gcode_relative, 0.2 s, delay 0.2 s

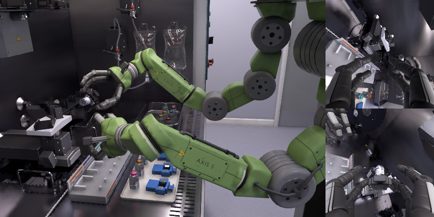R 663 -100 1151, 65 68 -34, 67 -29 69, 78, tips 18 -47 147, 18 46 147, -18 35 148, -18 -35 148. L 600 77 1090, 68 -66 -32, 7 -37 93, 40, tips 18 28 146, 18 -28 147, -18 -28 147, -18 28 147. Base. Camera 366 705 1401, 8 -94 -34, -100 -7 -3

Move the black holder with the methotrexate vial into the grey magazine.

T1 G91 G1 X-26.6 Y9.9 Z-16.0 A-4.3 B-7.2 C3.6 S77.8
T2 G91 G1 X3.1 Y-23.9 Z1.6 A-7.3 B1.5 C0.7 S40.0
